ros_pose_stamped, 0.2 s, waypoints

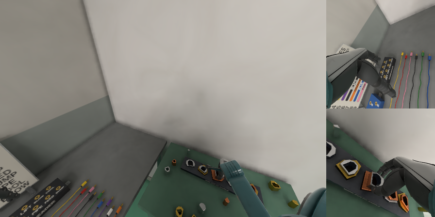R 293 -486 51, 0 -1 -100, 52 -85 1, 40, tips 15 18 124, 24 74 125, 7 73 125. L 409 341 257, 0 0 -100, -100 0 0, 96, tips 15 12 123, 21 -106 124, 4 -106 125. Base. Head -25 30. Camera 108 -38 690, 79 -36 -50, -42 -91 0
right_pose: {position: {x: 0.2929, y: -0.4860, z: 0.0506}, orientation: {x: 0.962, y: 0.272, z: -0.001, w: 0.006}}
right_gripper: {position: 0.0402}
right_thumb: {thumb_x: 0.0150, thumb_y: 0.0182, thumb_z: 0.1241}
right_index: {index_x: 0.0241, index_y: 0.0742, index_z: 0.1254}
right_middle: {middle_x: 0.0065, middle_y: 0.0726, middle_z: 0.1250}
left_pose: {position: {x: 0.4086, y: 0.3411, z: 0.2570}, orientation: {x: -0.707, y: 0.707, z: 0.000, w: 0.000}}
left_gripper: {position: 0.0960}
left_thumb: {thumb_x: 0.0152, thumb_y: 0.0120, thumb_z: 0.1231}
left_index: {index_x: 0.0212, index_y: -0.1057, index_z: 0.1242}
left_middle: {middle_x: 0.0041, middle_y: -0.1062, middle_z: 0.1253}
base: {forward: 0.0000, left: 0.0000, turn_left: 0.000}
head: {pan: -0.435, tilt: 0.523}

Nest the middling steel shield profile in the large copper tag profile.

right_pose: {position: {x: 0.2929, y: -0.4862, z: 0.0421}, orientation: {x: 0.962, y: 0.272, z: 0.002, w: 0.003}}
right_gripper: {position: 0.0264}
right_thumb: {thumb_x: 0.0169, thumb_y: 0.0391, thumb_z: 0.1194}
right_index: {index_x: 0.0229, index_y: 0.0625, index_z: 0.1233}
right_middle: {middle_x: 0.0065, middle_y: 0.0629, middle_z: 0.1218}
left_pose: {position: {x: 0.4088, y: 0.3407, z: 0.2574}, orientation: {x: -0.707, y: 0.707, z: 0.000, w: 0.000}}
base: {forward: 0.0002, left: 0.0001, turn_left: 0.001}
head: {pan: -0.433, tilt: 0.525}
